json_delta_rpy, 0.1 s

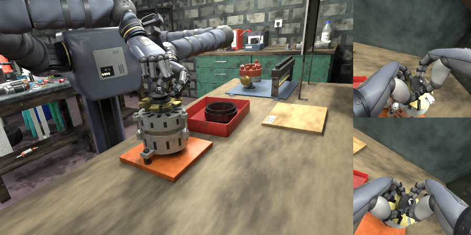R 514 -36 205, 0 0 -100, 100 4 0, 32, tips 14 23 124, 24 70 125, 7 70 125, -10 40 66, -21 39 59. L 508 -15 185, 30 -81 -50, -94 -35 0, 24, tips 15 -20 124, 15 -72 125, 6 -45 63, -10 -43 56, -22 -42 51. Camera 1002 -344 345, -75 55 -37, 62 78 -9

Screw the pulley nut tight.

{"left": {"grip": 0.11, "thumb": {"thumb_x": -3.0, "thumb_y": 11.0, "thumb_z": 2.0}, "index": {"index_x": -1.0, "index_y": -10.0, "index_z": 2.0}}}
